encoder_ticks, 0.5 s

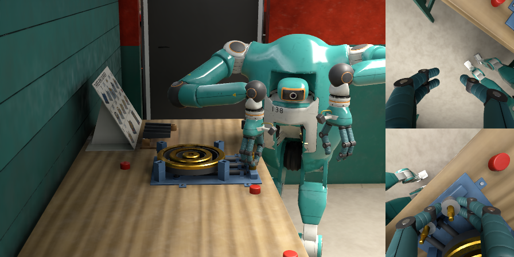R joints 68 41 -57 113 73 -100 100, 386 -84 58, 1 0 -100, 94 -34 1, 26, tips 0 -22 145, 12 20 146, -12 21 146. L joints 91 60 -75 102 -84 86 -72, 461 179 137, 0 0 -100, -67 -74 0, 38, tips 0 28 145, 12 -27 147, -12 -27 146. Torso joints 483. Base. Camera 1945 223 628, -91 -30 -28, -32 95 0
2827,2511,1398,3328,2883,907,3185,26,0,-22,145,12,20,146,-12,21,146,3082,2735,1193,3208,1090,3026,1232,38,0,28,145,12,-27,147,-12,-27,146,483,0,0,2048

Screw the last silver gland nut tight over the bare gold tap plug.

2827,2511,1397,3328,2883,908,3183,37,0,-27,145,12,27,147,-12,26,147,3082,2735,1193,3207,1090,3026,1232,38,0,28,145,12,-27,146,-12,-27,146,483,0,0,2048
